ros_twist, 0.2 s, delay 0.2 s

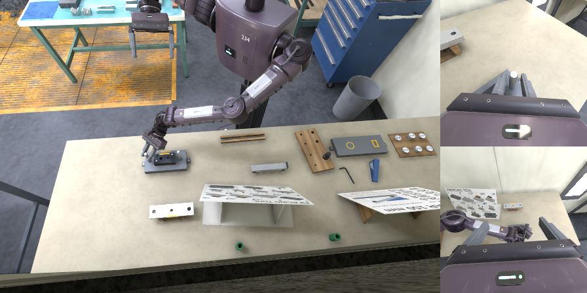R 451 -129 1414, 57 49 -65, 69 -72 6, 110. L 649 -130 941, 78 2 -63, 2 -100 0, 30. Base. Camera 791 434 1922, -37 -29 -88, -64 77 2

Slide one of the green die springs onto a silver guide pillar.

right_twist: {linear: {x: 0.000, y: 0.000, z: 0.000}, angular: {x: 0.00, y: 0.00, z: 0.00}}
right_gripper: {position: 0.110}
left_twist: {linear: {x: -0.107, y: 0.066, z: 0.084}, angular: {x: 0.00, y: 0.05, z: 0.03}}
left_gripper: {position: 0.031}
cmd_vel: {linear: {x: 0.000, y: 0.000}, angular: {z: 0.00}}
